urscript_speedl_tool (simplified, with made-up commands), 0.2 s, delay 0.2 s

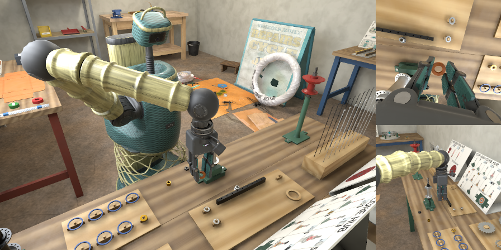R 42 507 554, 1 100 -1, -92 0 -39, 29. Base. Camera 622, 0 52 85, 100 0 0

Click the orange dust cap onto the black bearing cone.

speedl(in_tool([-0.003, -0.137, -0.169, 0.00, 0.00, -0.28]), a=5)
rq_move(209)
set_base([0.000, 0.000, 0.00])
